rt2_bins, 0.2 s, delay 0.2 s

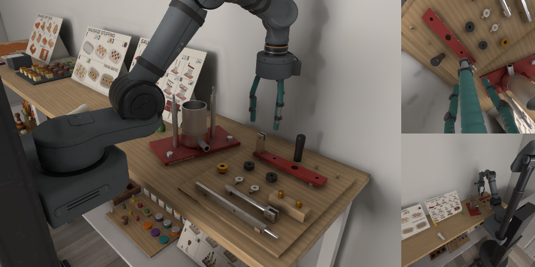R 594 -156 141, 0 -1 -100, -100 -1 0, 78. Base. Camera -152 -612 546, 62 62 -47, 71 -71 0

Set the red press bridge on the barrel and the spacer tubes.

0 122 109 111 128 128 128 100 128 128 128
